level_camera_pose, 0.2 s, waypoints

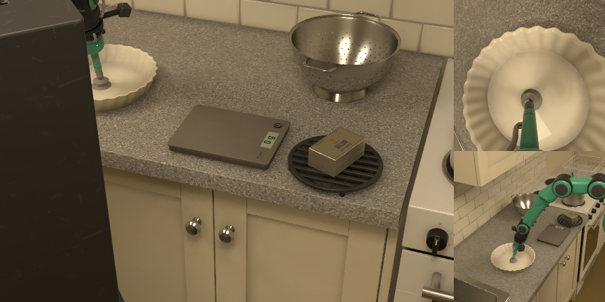R -289 860 1486, 3 95 30, 63 21 -75, 0. Camera 857, -1 57 82, 100 1 0
R428715621503595530563521425000

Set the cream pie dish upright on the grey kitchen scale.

R428714622504595532563523425000
